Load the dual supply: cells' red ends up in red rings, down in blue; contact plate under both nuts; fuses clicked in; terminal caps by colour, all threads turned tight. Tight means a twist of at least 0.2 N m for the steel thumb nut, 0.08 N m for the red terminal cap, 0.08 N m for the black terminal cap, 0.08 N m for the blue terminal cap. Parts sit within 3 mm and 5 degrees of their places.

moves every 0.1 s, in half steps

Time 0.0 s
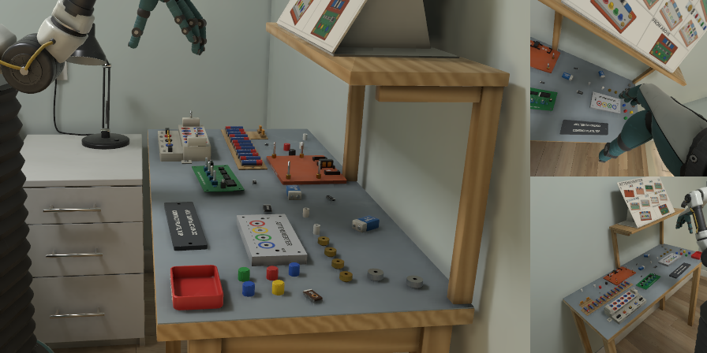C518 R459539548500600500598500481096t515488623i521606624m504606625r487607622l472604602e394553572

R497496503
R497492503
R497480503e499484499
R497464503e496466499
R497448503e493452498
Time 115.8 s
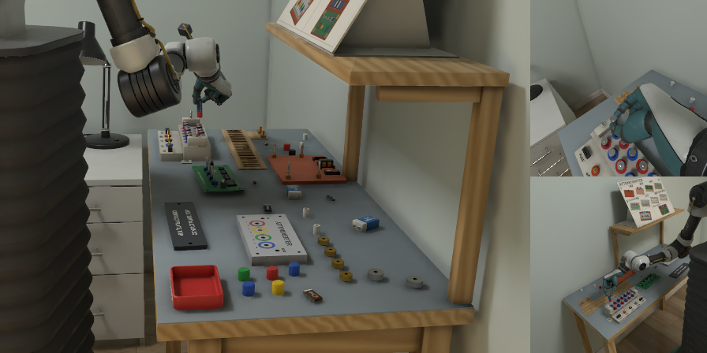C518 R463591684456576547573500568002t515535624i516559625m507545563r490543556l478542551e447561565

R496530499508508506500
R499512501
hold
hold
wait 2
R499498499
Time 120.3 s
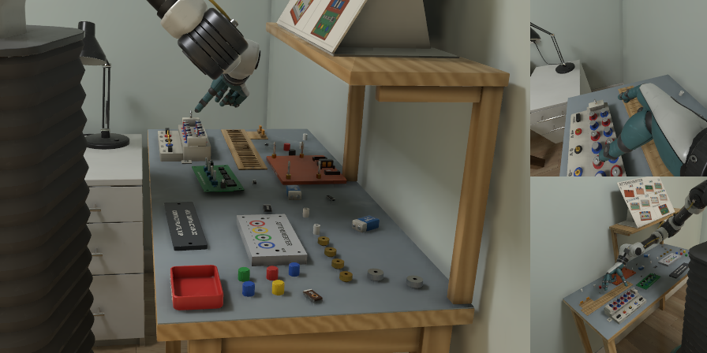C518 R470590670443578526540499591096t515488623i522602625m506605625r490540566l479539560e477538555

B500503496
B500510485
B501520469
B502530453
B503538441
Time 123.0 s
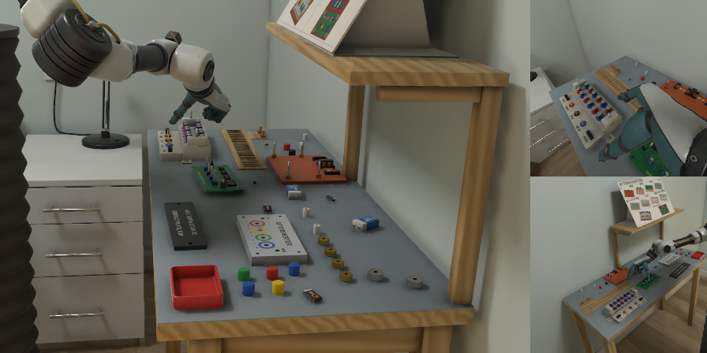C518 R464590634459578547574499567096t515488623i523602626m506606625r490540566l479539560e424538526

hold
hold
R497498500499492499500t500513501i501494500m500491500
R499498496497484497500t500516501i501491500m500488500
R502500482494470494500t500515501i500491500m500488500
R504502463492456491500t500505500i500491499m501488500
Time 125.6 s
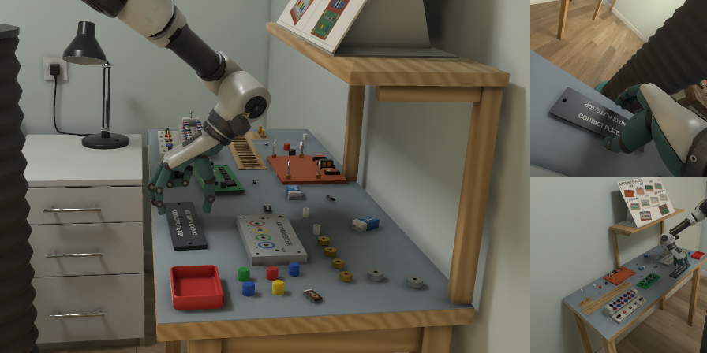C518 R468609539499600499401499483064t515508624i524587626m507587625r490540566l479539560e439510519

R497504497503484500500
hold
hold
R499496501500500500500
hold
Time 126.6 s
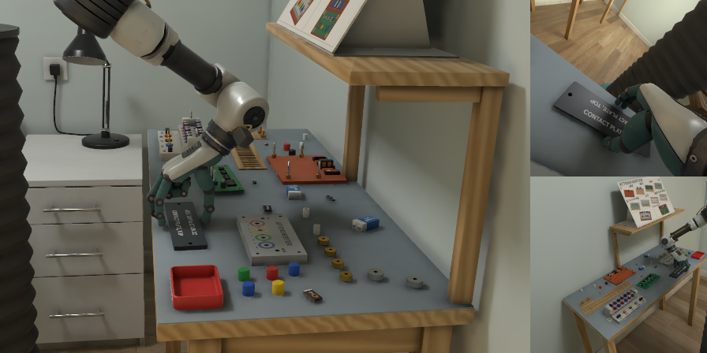C518 R468614539499600500402499479064t515508624i524587626m507587625r490540566l479539560e435518520

R497506503
R499502501
hold
hold
Rt500503500i500497500m500496500
Rt500505500i500496500m500495500
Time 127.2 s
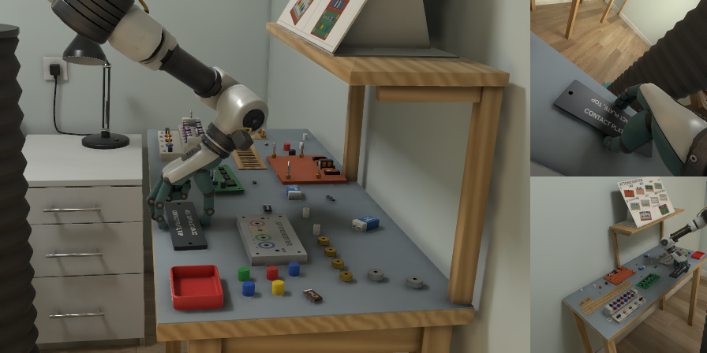C518 R468615539499600500402499479063t515508624i524586626m507587625r490540566l479539560e434520520

Ri500496500m500495500
Rt500505500i500495500m500495500
Rt500505500i500495500m500495500
Ri500495500m500495500
Rt500501500i500499500m500499500
Rt500505500i500498500m500499500r500500499l500500499
Rt500508499i500497499m500497499r500500497l500500497
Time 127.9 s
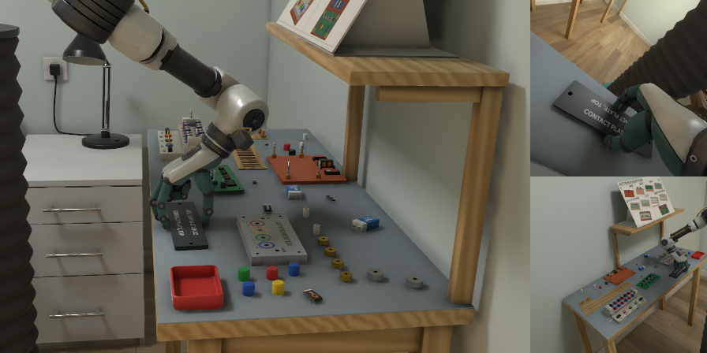C518 R468615539499600500402499479053t515511624i524579626m507579625r490540566l479539560e434520520

R497492503
R497486503t501509499m500496499r500500497l501500497
R495476515500502497500i499496500r500500497l501500497
R491468534500504494500
R483458569502508490500t500508500r500500497l500500498
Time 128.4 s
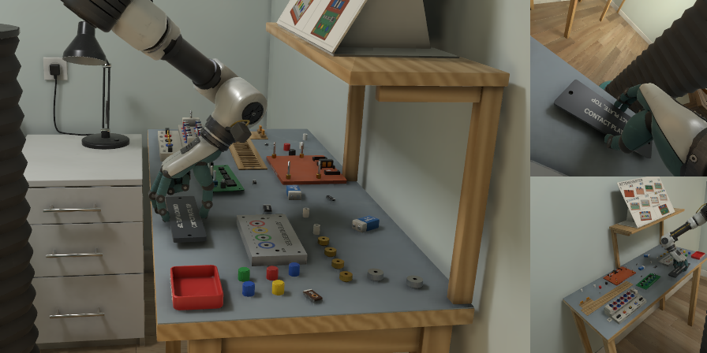C518 R467612542501600500402501480052t515512624i524579625m507579625r490540561l480539555e437514519

R475452601503514486500
R471452620505518485500
R472454627506518483500r500501499l500501499
R476456628507518482500
R479458628507518482500
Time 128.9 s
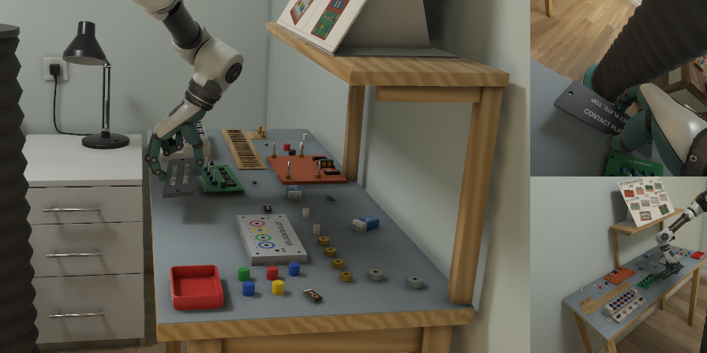C518 R462601571516599502401516494052t515512624i523579625m507579625r491540559l479540553e444502522

R482462626509522483500r499501499l500501499
R488466623510528485500
R491468617513538488500
R494470614517548489500i500496500r500501499
R499474609520554492500
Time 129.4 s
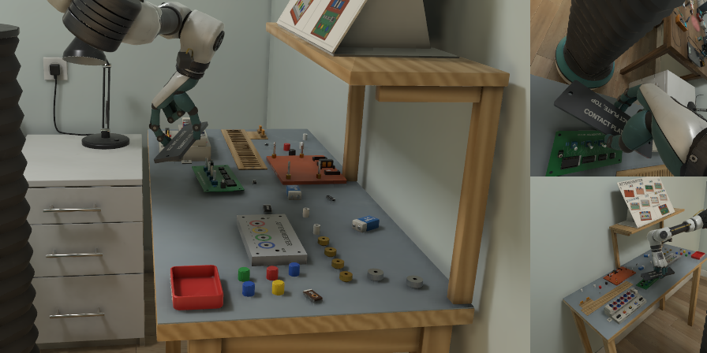C518 R459592602529596505407527525052t515512624i523579625m507579625r490541558l478541552e435526527

R502478606523560495500
R504480602524562496500
R508480598526564498500
R514484595525568500500
R519488589525570503500
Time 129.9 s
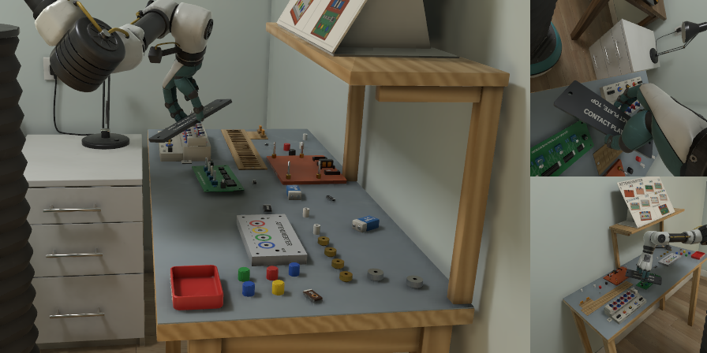C518 R462588628534594506437518576052t515512624i524579626m507579625r490542557l479541552e426545540

R524492585527574508500
R528496578525574509500
R534500573524576513500
R540506567522578515500
R544512557521580516500
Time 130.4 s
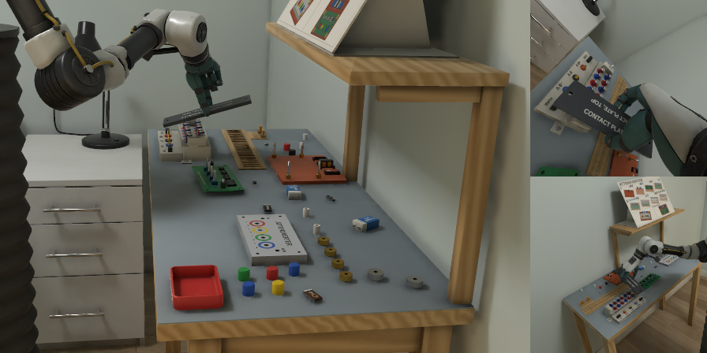C518 R470587649528596505499495600052t515512624i524579626m507579625r490542557l478541552e413558560

R549518548518582519500
R553524538514584520500
R556532529511584520500
R556542521508584520500
R555550511505582520500
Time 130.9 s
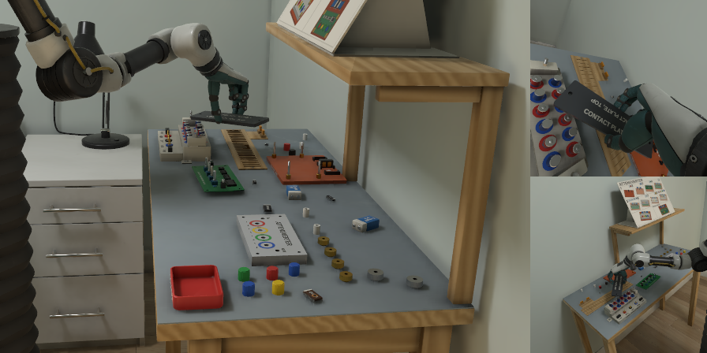C518 R483595659511599503568490572052t515512624i524579626m507579625r490542557l479541552e408559581

R551558501502580517500
R545566495498576513500
R528564492497562508500
R514556492499546504500
R506540492499526501500
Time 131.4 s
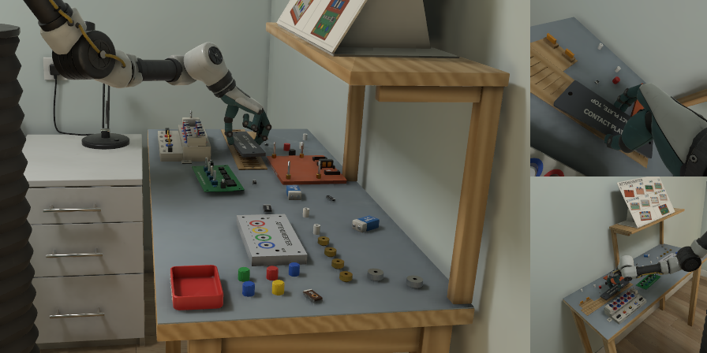C518 R492611660500600500598500521052t515512624i524579626m507579625r490542557l479541552e410552598

R502522493
hold
hold
R497500497t500507500i500497500
Rt500503500i500499500m500499500
Rt500499500i500501500m500501500
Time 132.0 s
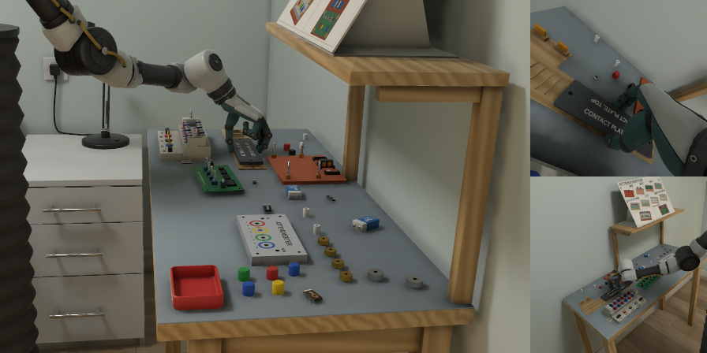C518 R493614659500600500599500517052t515512625i524579626m507579625r490542557l479541552e411551600

Rt500497500i500503500m500503500
Rt500496500i500504500m500504500
hold
Rt500499500i500503500m500503500r500500502l500499502
Rr500500504l500499504
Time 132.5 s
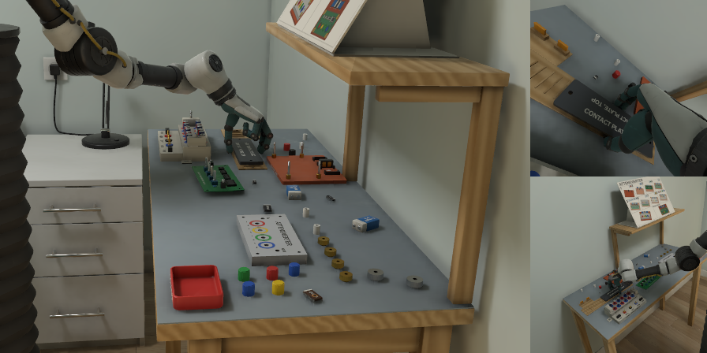C518 R493614659500600500599500517061t515508625i524584626m507584625r490542558l478541553e411551600

Rt500501500r500499503l500499503
R497498500r500500502
R497502500r500500502l500500502
Rr500500502
Rr500500502
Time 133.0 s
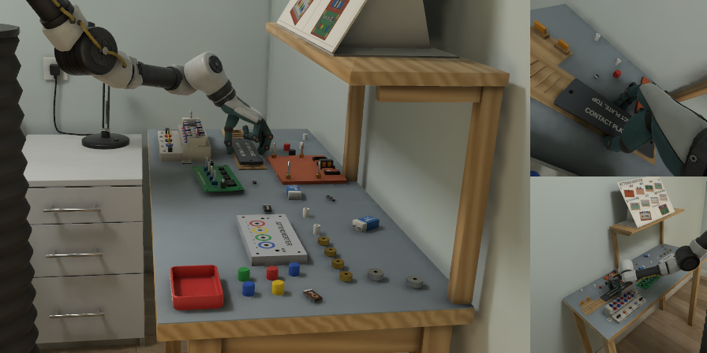C518 R493615659500600500599500517061t515509625i524585626m507585625r490541562l478540557e411551600

Rr500500502l501500502
Rr500500502
hold
Rr500499501l500500501
Rr500499501
R497496497
hold
R497496497
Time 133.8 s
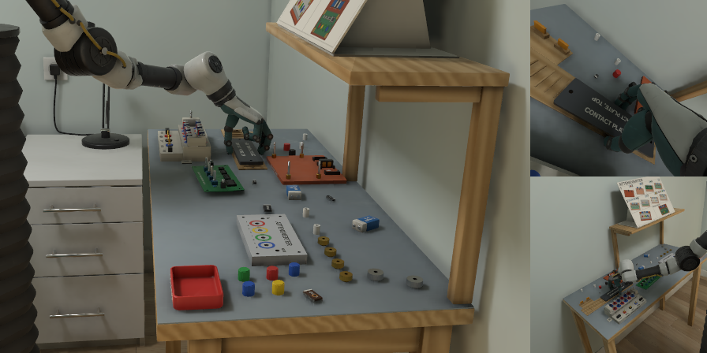C518 R493615659500600500599500517061t515509625i524585626m507585625r490540566l478539559e411551600

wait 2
Rt500504500i500496500m500495500
hold
Rt500504500i500501500m500495500
Rt500504500m500495500
Rt500504500m499500500
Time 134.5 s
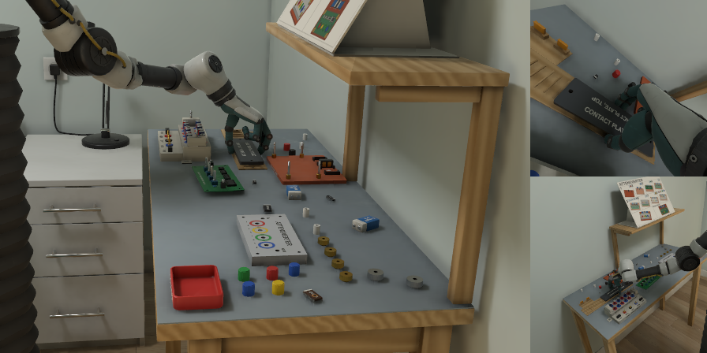C518 R493615659500600500599500517056t515512625i524585626m507582625r490540566l478539559e411551600

Rt500499500
Rt500503500i500498500m500498500
Rt501507499i499496499m500495499r500500498l501500498
Rt501511499i499494500m500493499r500500497
Rl501500497
R497494500t500510499i500494500m500491499r500500497
R496488499r500500497l500500498
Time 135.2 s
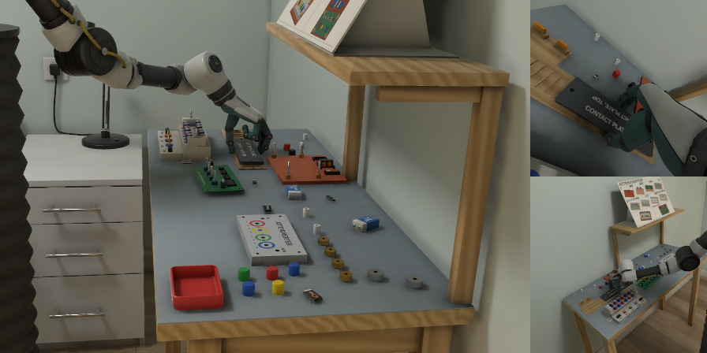C518 R493614659500600500599500517052t515515624i524582626m506582626r490540562l479539556e411551600

R494470500t500510499l500500498
R490436501501502499500m500490498r500500497l500500498
R474412508501506499500
R444408517500512500500t501511499i500496500m499492499r500501497l500501498
R412420527499512501500
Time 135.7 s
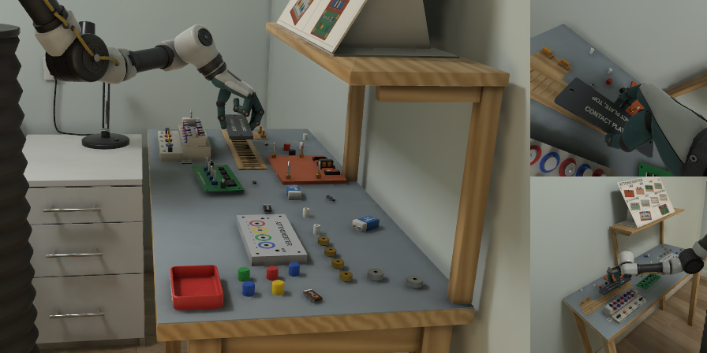C518 R487600660501600501599499513051t515514625i524581626m506581625r490540559l479540554e407554598

R385446533
R378468534500496500500m500493498r499501499l500501498
R393486528500490500500
R426496518499488501500
R464506509t500512499r500501499
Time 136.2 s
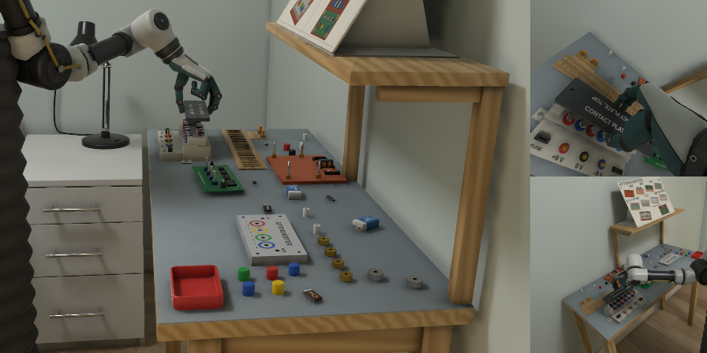C518 R461592668500600500599500516052t516514625i524581626m506581625r490542557l478541551e388558601

R489508503
hold
hold
hold
hold
hold
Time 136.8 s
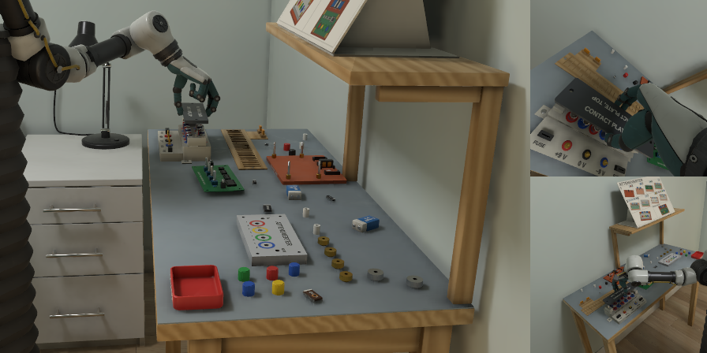C518 R460594668500600500599500516052t515514625i524581626m506581625r490542556l478541551e387558601

R497498500503496500500
R496502499504494499500t499511499r500501500
R497506497
R497506497
hold
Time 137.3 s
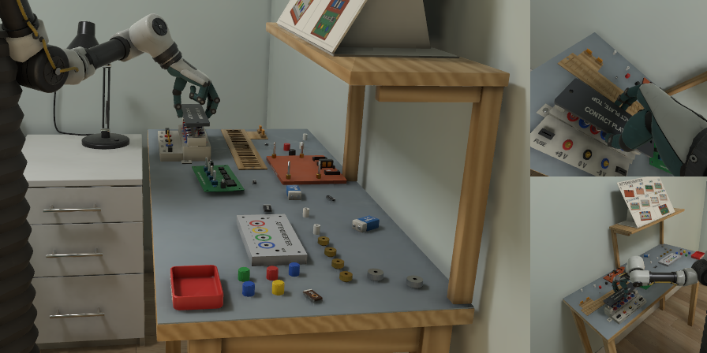C518 R460595668500600501598500519052t515514625i524581626m506581625r490543556l478541551e386559600

R497498500
hold
hold
R497496500500502500500
hold
R497496500500502500500
